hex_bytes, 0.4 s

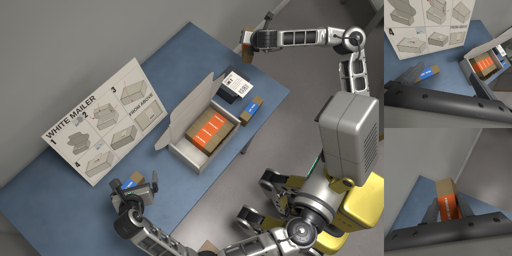R 257 1000 835, -9 76 64, 99 16 -4, 42. L -147 998 260, -4 67 74, 96 -18 22, 110. Base. Camera 1217, 3 91 41, 100 -3 0

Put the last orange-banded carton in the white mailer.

5557B56378757D56E3B1B800800800800800800000800800800
